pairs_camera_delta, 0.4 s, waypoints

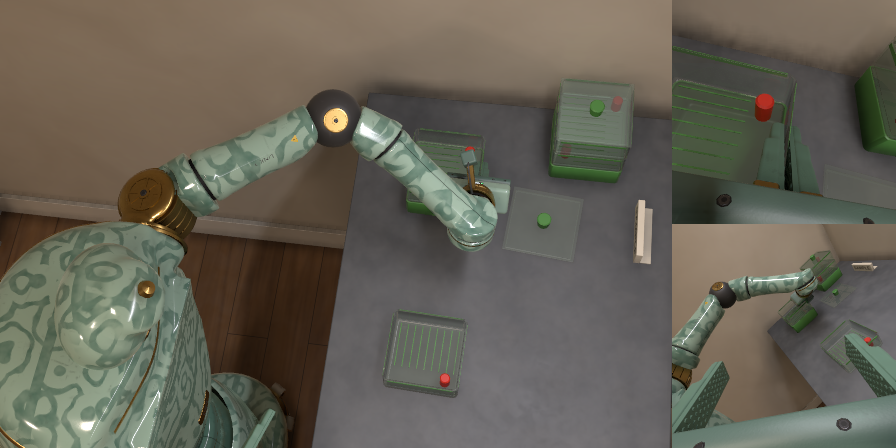R -47 306 1475, 42 -72 56, 81 57 12, 110. L 263 -100 1916, 19 -48 86, 98 13 -14, 3. Base. Camera 1801, -8 -41 -91

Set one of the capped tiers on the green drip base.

R: position x=+0 y=+0 z=+0 | L: position x=+0 y=+0 z=+0 rotation rx=+0.0 ry=-0.1 rz=+0.0 grip=+23
